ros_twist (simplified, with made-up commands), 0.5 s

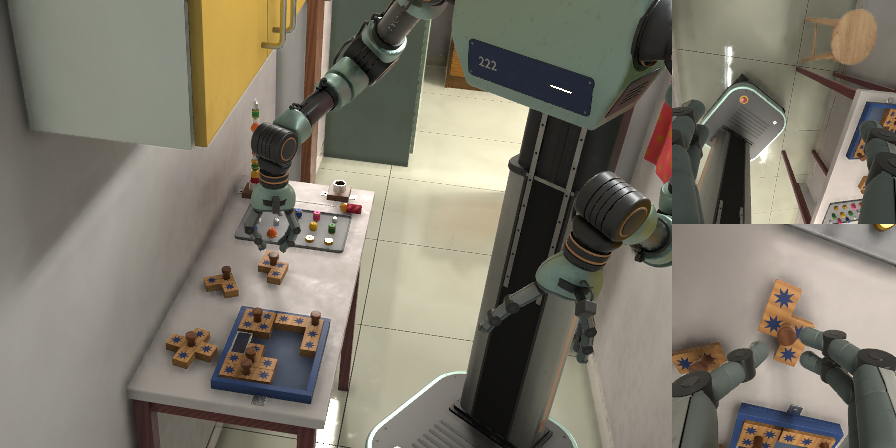R 293 -414 74, 0 0 -100, -82 57 0, 26, tips 0 -22 145, 12 21 147, -12 21 147. L 343 215 258, 15 -17 -97, 64 -73 22, 126, tips 0 75 145, 12 -74 147, -12 -74 147. Base. Camera 1161 543 961, -63 -56 -54, -70 72 6

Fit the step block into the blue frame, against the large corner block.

right_twist: {linear: {x: -0.001, y: 0.000, z: -0.032}, angular: {x: 0.00, y: 0.02, z: 0.00}}
right_gripper: {position: 0.022}
right_thumb: {thumb_x: 0.000, thumb_y: 0.002, thumb_z: 0.000}
right_index: {index_x: 0.000, index_y: -0.007, index_z: 0.000}
right_middle: {middle_x: 0.000, middle_y: -0.007, middle_z: 0.000}
left_twist: {linear: {x: 0.000, y: 0.000, z: 0.000}, angular: {x: 0.00, y: 0.00, z: 0.00}}
left_gripper: {position: 0.126}
left_thumb: {thumb_x: 0.000, thumb_y: 0.000, thumb_z: 0.000}
left_index: {index_x: 0.000, index_y: 0.000, index_z: 0.000}
left_middle: {middle_x: 0.000, middle_y: 0.000, middle_z: 0.000}
cmd_vel: {linear: {x: 0.000, y: 0.000}, angular: {z: 0.000}}
